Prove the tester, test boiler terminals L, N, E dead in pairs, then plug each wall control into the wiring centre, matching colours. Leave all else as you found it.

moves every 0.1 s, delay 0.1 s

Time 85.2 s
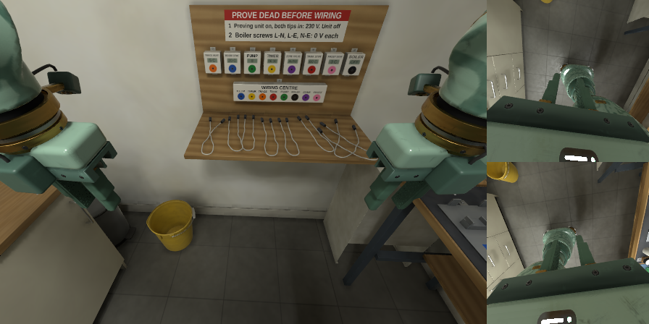C539 R552559300499599514600500505032e621513271 L448559300502599514599500487031e379514269 E500539

hold
hold
hold
hold
B501500500
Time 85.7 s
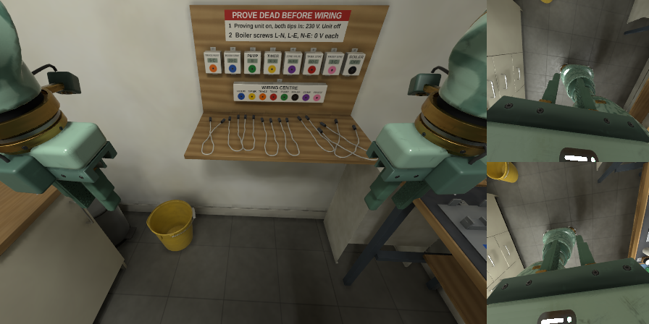C539 R552559300500599514600500505032e621513271 L448559300502599514599500487031e379514269 E500539

B502499500
B504499500
B506498500
B508498499
B510497499
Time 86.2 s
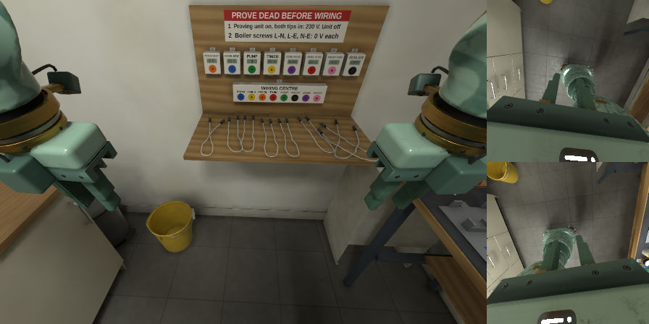C539 R552559300500599514600500505032e621513270 L448559300502599514599500487031e379514269 E500539

B511497499
B512497500
B514496500
B516495499
B518495499
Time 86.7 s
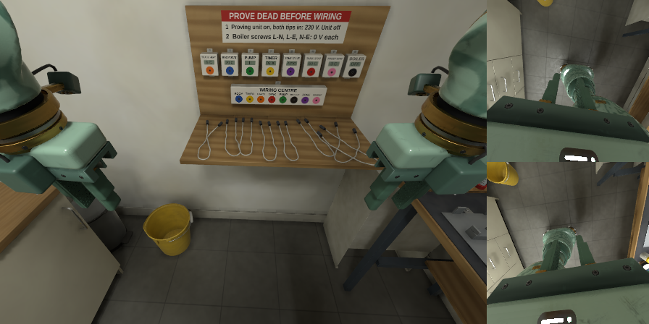C539 R552559300500599514600500505032e621513270 L448559300502599514599500487031e379514269 E500539

B519495499
B520495499
B522494499
B523494499
B524493499
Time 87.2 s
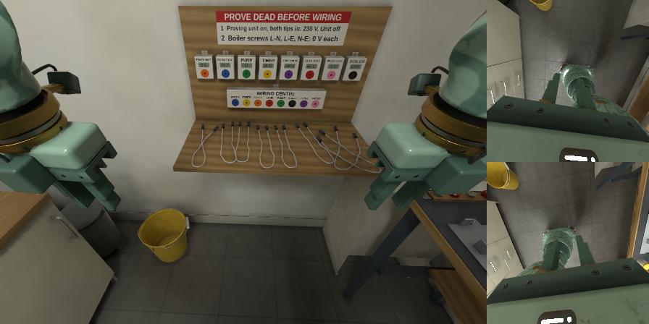C539 R552559300500599514600500505032e621513270 L448559300502599514599500487031e378514268 E500539

B525493499
B526493498
B527493498
B528492499
B529492499
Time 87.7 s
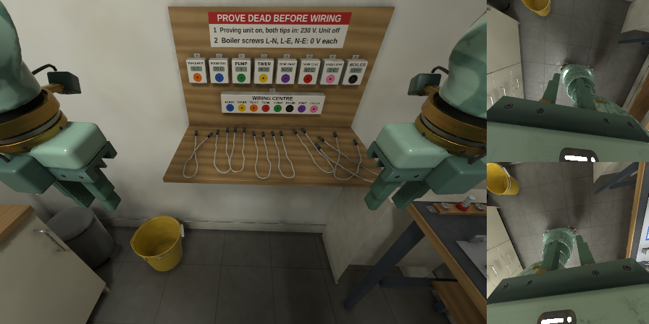C539 R552559300500599514600500505032e620513269 L448559299502599514599500487031e378514268 E500539

B529492498
B529492498
B531491499
B532491499
B531491498
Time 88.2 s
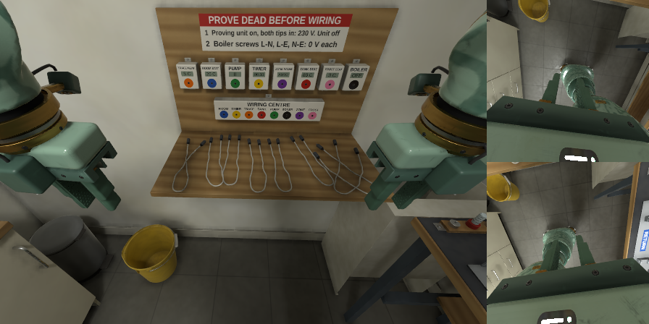C539 R552559300500599514600500505032e620513269 L448559300502599514599500487031e378514268 E500539

B531492498
B531492499
B532491499
B532491498
B531491498
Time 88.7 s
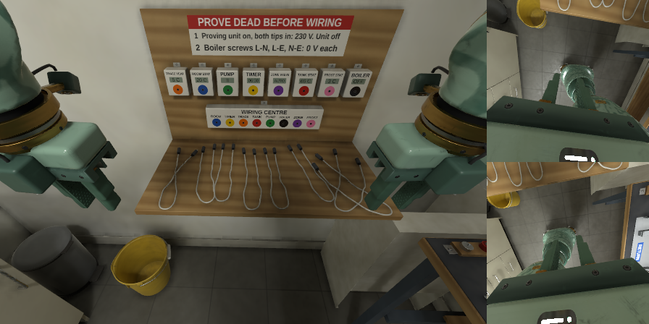C539 R552559300500599514600500505032e621513269 L448559300502599514599500487031e378514268 E500539

B531491498
B531492499
B531492499
B530492499
B529492498
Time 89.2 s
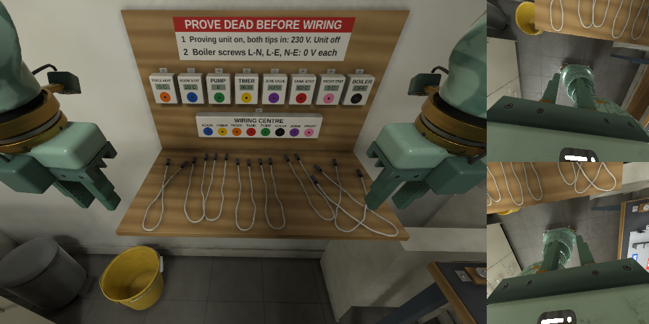C539 R552559300500599514600500505032e620513269 L448559299502599514599500487031e378514268 E500539

B529492498
B528492498
B527492499
B526493499
B525493499
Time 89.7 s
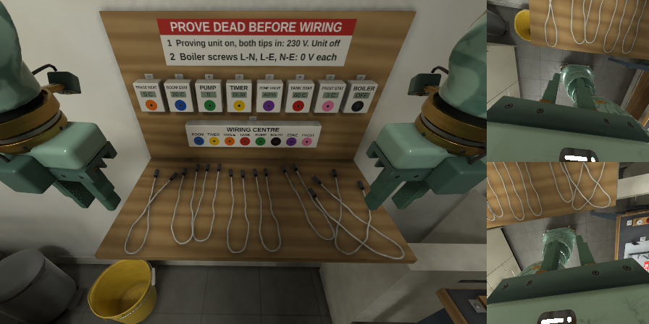C539 R552559300499599514600500505032e620513269 L448559299502599514599500487031e378514268 E500539

B523493499
B522494499
B521495499
B520495499
B519495499
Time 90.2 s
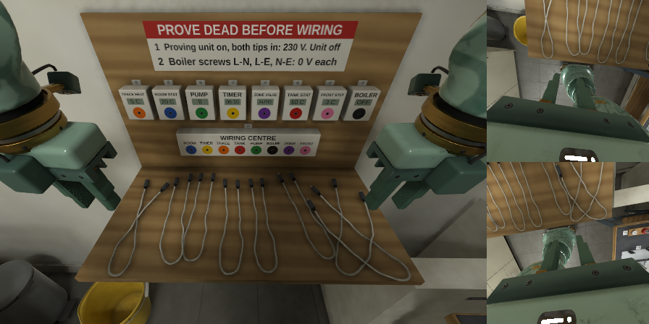C539 R552559300499599514600500505032e621513270 L448559299502599514599500487031e378514268 E500539

B517495499
B515495499
B514496499
B513497499
B511497500
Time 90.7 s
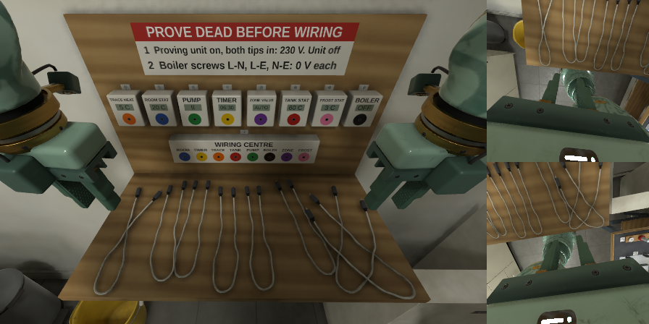C539 R552559300499599514600500505032e621513270 L448559300502599514599500487031e378514269 E500539

B509497500
B507498500
B505499499
B503499500
B502499500
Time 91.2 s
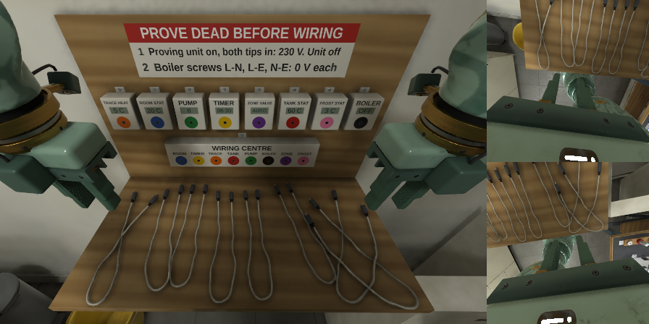C539 R552559300499599514600500505032e621513271 L448559299502599514599500487031e379514269 E500539

hold
hold
hold
hold
R485513514504500500500
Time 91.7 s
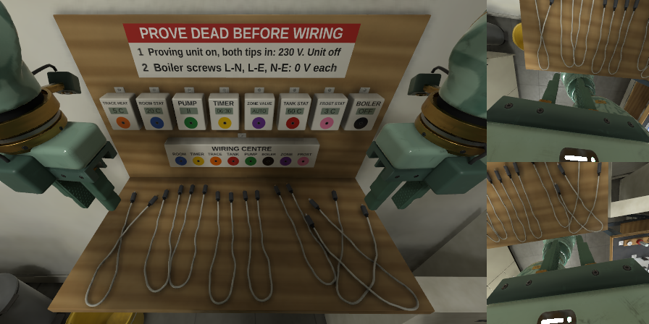C539 R552559300500599514600500505032e621513271 L448559300502599514599500487031e379514269 E500539

R469527528509499500500
R462533533511499501500
R462533533511499501500
R463533532511499501500
R463531532511499502497
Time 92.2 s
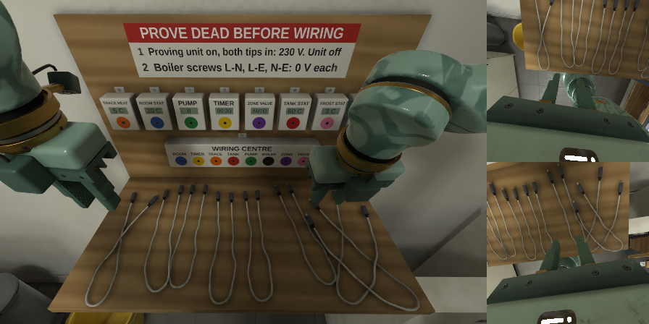C539 R536574315499596529600499506032e609516285 L448559299502599514599500487031e379514269 E500539

R463531532511499502500
R462532533512499501500
R462532533512499501500
R463531532511499502500
R464531531511499502500
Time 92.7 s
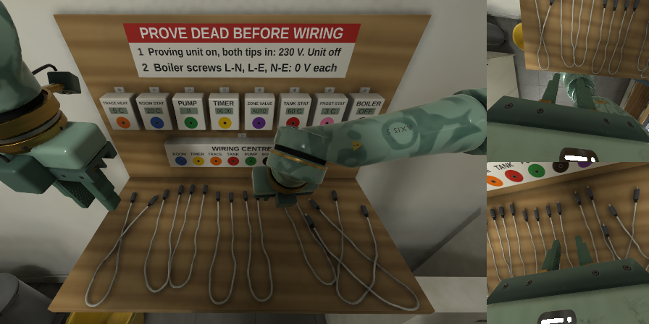C539 R516591333497588547600499507029e589524300 L448559299502599514599500487031e379514269 E500539

R466533530511499501500
R475534524508499501500
R485534516505499501500
R494533511e488520503
R498530507e490514502
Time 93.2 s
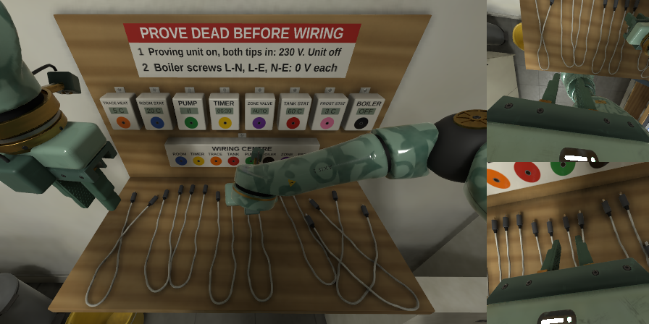C539 R503609346496581558600500508029e573538306 L448559299502599514599500487031e379514269 E500539

R500519504
hold
hold
hold
hold
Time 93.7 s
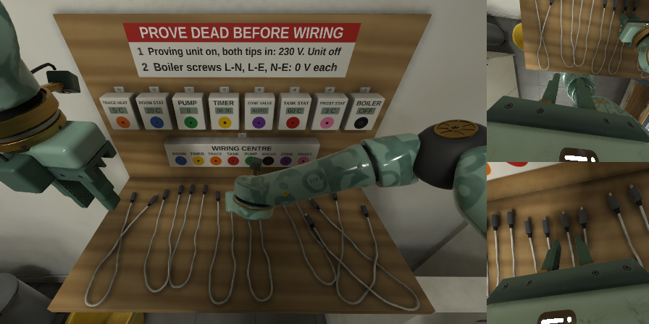C539 R503616347495581559600500508029e570541307 L448559299502599514599500487031e379514269 E500539

hold
hold
R500500500
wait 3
R501500500500500500497
R501501502
R501502504
R500502504500500500497
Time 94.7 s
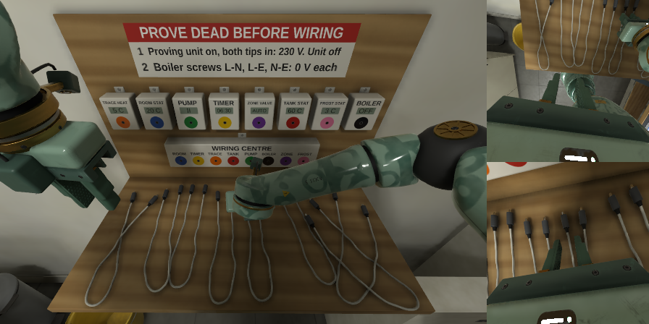C539 R503616348495581558600500508026e570542307 L448559299502599514599500487031e379514269 E500539

R500503503500500500496
R500503503
R501503503
R500504502
R500504502
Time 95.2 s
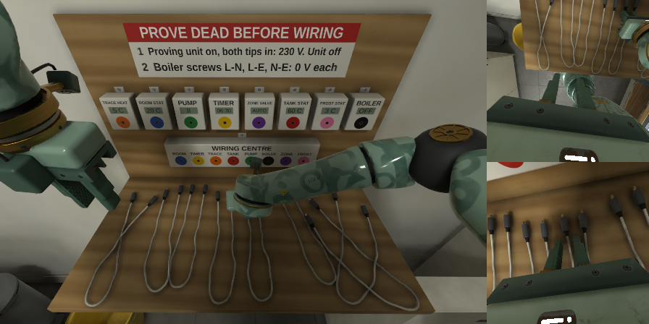C539 R503618350495581558600500508022e570543307 L448559299502599514599500487031e379514269 E500539

R500504502
R500504502
R500504501
R500500500
hold
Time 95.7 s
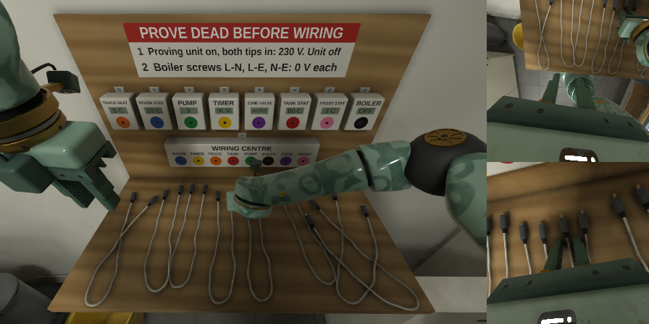C539 R503620351495581559600500508022e569545307 L448559299502599514599500487031e379514269 E500539

hold
hold
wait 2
R500500499500500500478
hold
hold
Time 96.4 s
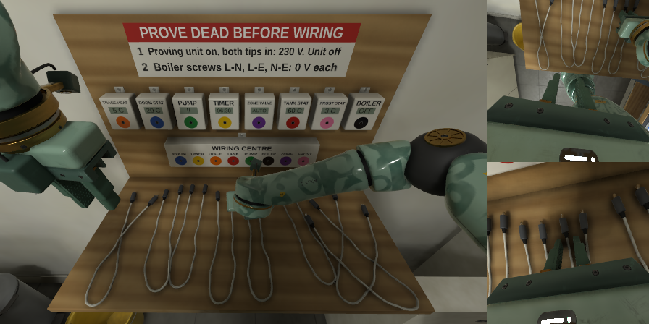C539 R503620351495581558600500508020e569544307 L448559299502599514599500487031e379514269 E500539

R500500500
hold
hold
R494490494500495500500
R488480488500490500500
R484476484500487500500
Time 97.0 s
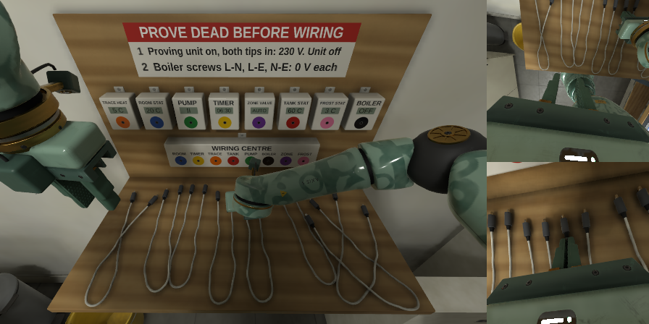C539 R501617349492581558599500513003e570543306 L448559299502599514599500487031e379514269 E500539

R480477480500485501500
R473481473500480501500
R468485467500475500500
R465488463500472500500
R464491461500471500500
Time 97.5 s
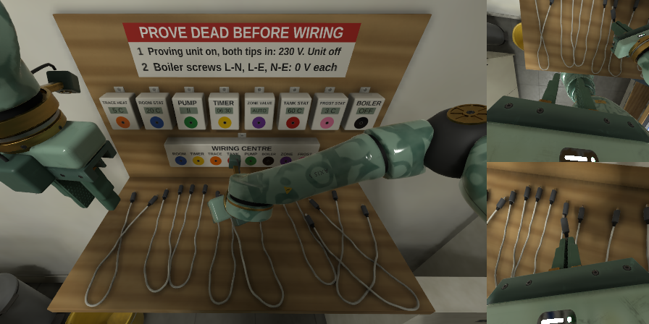C539 R488607335472581552587500548003e570536306 L448559299502599514599500487031e379514269 E500539

R464496461500471501500
R463499460500471501500
R464502460500471500500
R465504460500471500500
R468507462499473501500
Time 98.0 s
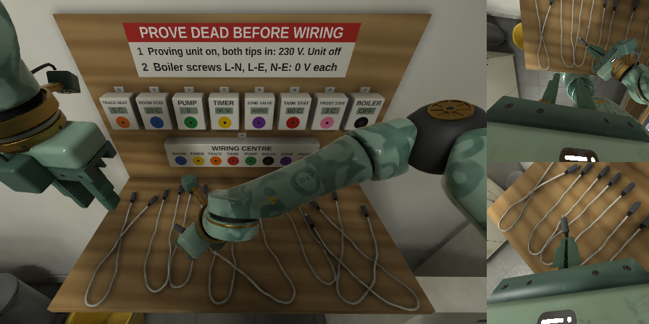C539 R468606314449581530549499587003e563535307 L448559299502599514599500487031e379514269 E500539

R473511467499476501500
R478516473500481500500
R484519480500486500500e484516499
R488521484500489500500
R490520487500491501519
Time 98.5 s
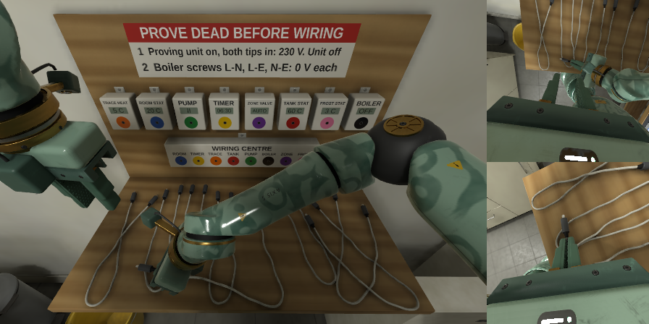C539 R456615299442581508514500599003e553540307 L448559299502599514599500487031e379514269 E500539

R494512492
R499504498500499500500
hold
R501499500
hold
R500498499500500500505
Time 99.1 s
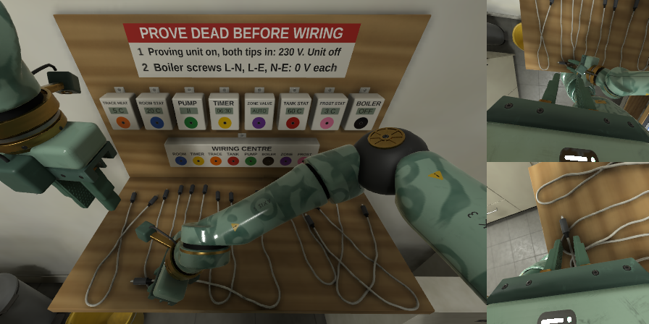C539 R454619297441581505508500600022e550544306 L448559299502599514599500487031e379514269 E500539

R500491499
R500483500500500500504
R500480500
R500481500
R500488500
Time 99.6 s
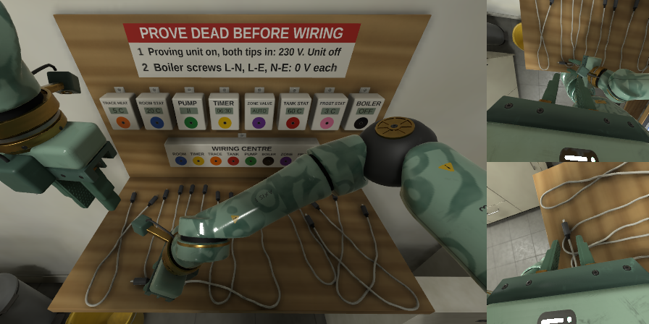C539 R453613297441581505508500600031e550539307 L448559299502599514599500487031e379514269 E500539

hold
hold
hold
R515486520500516498500
R530473541499533496500
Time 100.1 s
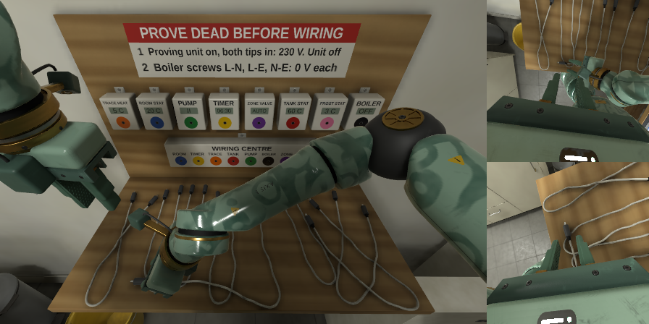C539 R454610297442581506511500599031e550537306 L448559299502599514599500487031e379514269 E500539

R538469549498541495500
R539472550497543495497
R540482550496543496500
R541493549496543496500
R543504550496545496500
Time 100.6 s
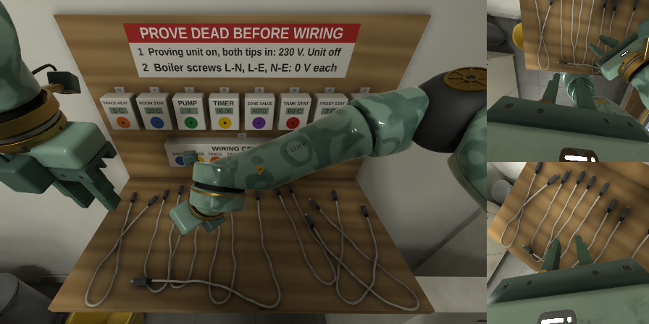C539 R474597324466586538576501564028e560525306 L448559299502599514599500487031e379514269 E500539

R541514547496543497500
R532524538496534498500
R523531530497525499500
R513535519499513499500
R505534509
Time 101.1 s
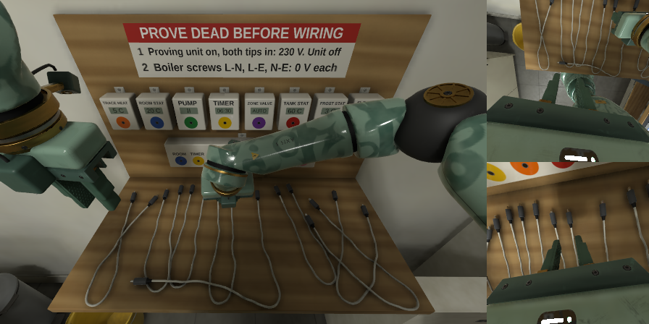C539 R491608345496590544600501508028e559529306 L448559299502599514599500487031e379514269 E500539

R500521503
hold
hold
hold
hold
R501506502500500500493
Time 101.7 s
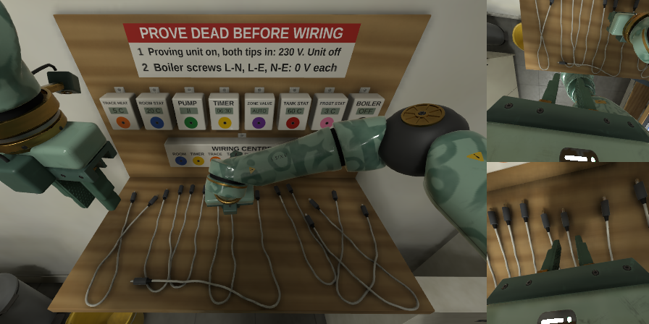C539 R492615346497590544600500507028e557536307 L448559299502599514599500487031e379514269 E500539

R501512505
R500513506
R500510505
R500506502
hold
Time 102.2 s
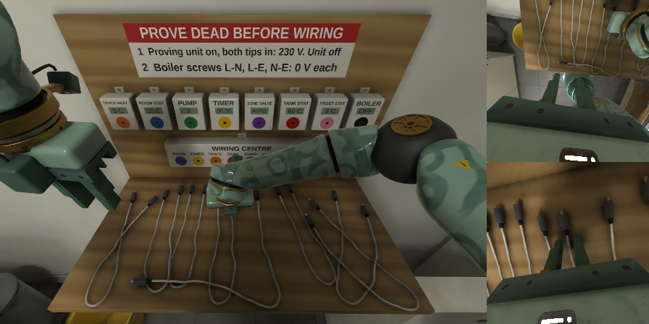C539 R492620349497590544600500507022e556540307 L448559299502599514599500487031e379514269 E500539

R501502500500500500478
hold
R498502500500500501500
hold
hold
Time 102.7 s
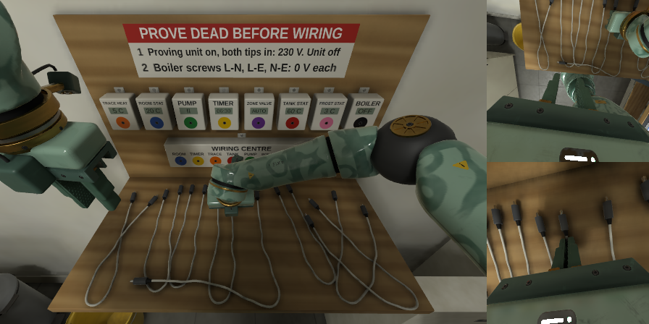C539 R492621349498590544600500506003e556540307 L448559300502599514599500487031e379514270 E500539

hold
R503492495500505501500
R509482489500510501500
R516477484500515500500e510482499
R521478478499520499500e509484499
R527482471499526499500e509482498
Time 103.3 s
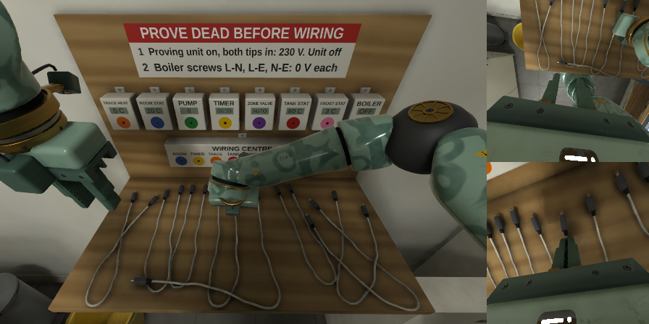C539 R497614343504590544599501489003e558535307 L448559300502599514599500487031e379514269 E500539

R532487467500530499500e508484498
R536490463500534499500
R536495461499535499500
R536498460499535499500
R536502460499535499500
